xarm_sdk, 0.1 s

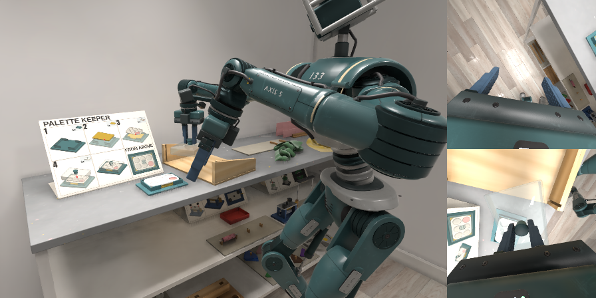R 489 -262 173, -1 -2 -100, -91 42 0, 27. L 450 258 244, 41 -9 -91, -21 -98 0, 90. Base. Camera 439 838 447, -7 -96 -27, -100 8 0
right.set_servo_cartesian([489.4, -262.5, 172.9, 179.9, -1.1, -114.8])
right.set_gripper_position(205)
left.set_servo_cartesian([449.6, 257.6, 244.3, 179.9, -24.9, -12.4])
left.set_gripper_position(699)
base.move(0.0, 0.0, 0.0)

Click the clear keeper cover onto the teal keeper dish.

right.set_servo_cartesian([488.7, -263.4, 173.4, 180.0, -0.9, -114.8])
right.set_gripper_position(0)
left.set_servo_cartesian([448.9, 256.6, 245.1, 180.0, -24.9, -12.4])
base.move(7.3, 9.3, 2.0)
